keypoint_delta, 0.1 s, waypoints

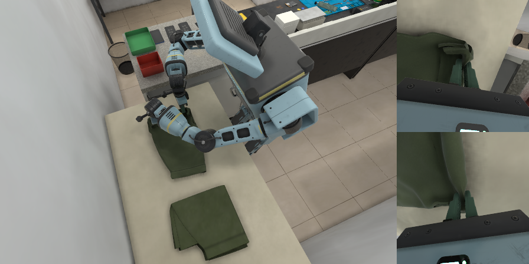R -121 993 697, 6 98 -18, -35 19 92, 10. L -288 993 639, -24 93 29, -29 -35 89, 7. Base. Camera 1041, -3 88 48, 100 3 0

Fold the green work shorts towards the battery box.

R496503509499502508502500499 L497504511501500497498497505 B500500500
